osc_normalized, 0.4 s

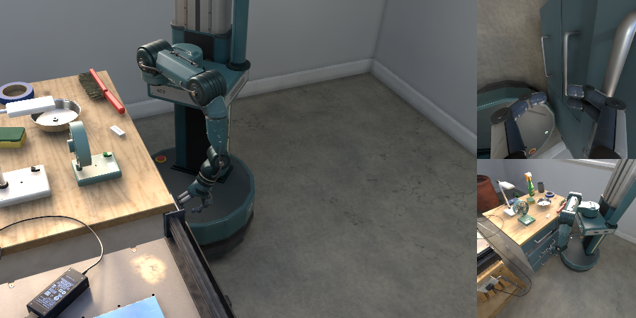R 393 163 5, 33 -33 -88, 63 -62 47, 25, tips 0 -20 108, 10 19 109, -10 19 109. Camera 1531 712 1227, -74 -25 -62, -35 93 5

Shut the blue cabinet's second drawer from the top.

[0.131, -0.129, 0.001, 0.000, 0.000, 0.000, 0.51, 0.000, 0.000, 0.000, 0.000, 0.000, 0.000, 0.000, 0.000, 0.000]
